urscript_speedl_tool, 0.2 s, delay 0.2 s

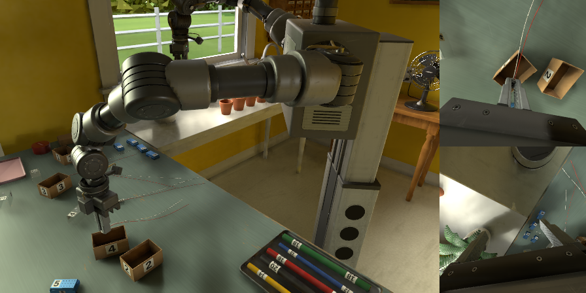R -161 313 1320, 0 100 0, -10 0 -100, 110. L -308 572 633, 0 100 0, 83 0 -56, 8. Base. Camera 654, 0 46 89, 100 -1 0

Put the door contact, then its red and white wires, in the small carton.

speedl(in_tool([0.000, 0.000, 0.000, 0.00, 0.00, 0.00]), a=5) # right
rq_move(0) # right
speedl(in_tool([-0.002, 0.002, 0.146, 0.01, 0.00, -1.28]), a=5) # left
rq_move(255) # left
set_base([0.000, 0.000, 0.00])
